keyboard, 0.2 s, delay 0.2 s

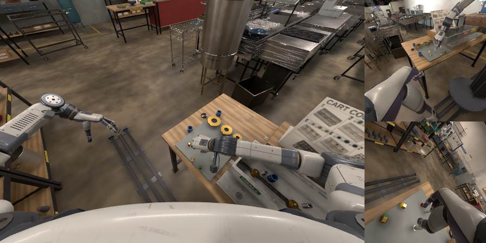R 88 632 295, 4 98 22, -90 -6 42, 17, tips 15 24 125, 16 69 125, 6 44 75, -10 40 66, -22 39 60. L -391 513 316, 23 87 -44, -88 0 -47, 96, tips 15 12 123, 21 -106 124, 4 -106 125, -13 -107 122, -28 -104 102. Base. Head 0 52. Camera 1525, 0 79 62, 100 0 0

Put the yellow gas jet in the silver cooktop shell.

R> a7 f7 s9 q2 l1
